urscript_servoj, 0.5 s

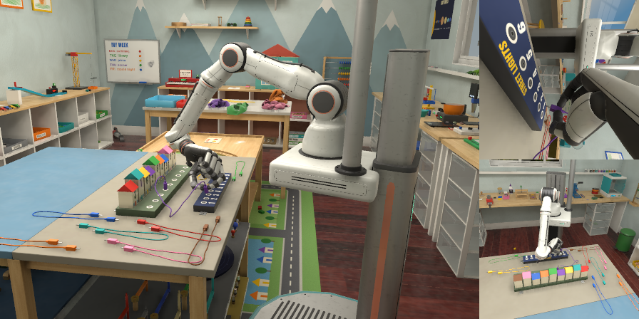R joints 1 64 82 -110 -127 2, 440 137 830, -35 74 -58, -94 -28 20, 0, tips 26 51 155, 26 81 157, 9 64 88, -15 61 79, -31 59 72. Torso joints 576. Base. Camera -274 1303 1338, 43 -86 -28, -89 -45 2
servoj([0.0123, 1.1138, 1.4322, -1.9233, -2.2124, 0.0352])
rq_move(255)
set_thumb([0.026, 0.051, 0.155])
set_index([0.026, 0.081, 0.157])
set_middle([0.009, 0.064, 0.088])
set_ring([-0.015, 0.061, 0.079])
set_little([-0.031, 0.059, 0.072])
set_torso([0.576])
set_base([0.000, 0.000, 0.0000])

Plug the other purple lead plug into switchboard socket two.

servoj([0.0184, 1.1212, 1.4339, -1.9291, -2.1860, -0.0114])
set_thumb([0.026, 0.056, 0.152])
set_index([0.026, 0.076, 0.155])
set_ring([-0.015, 0.061, 0.078])
set_little([-0.030, 0.059, 0.073])
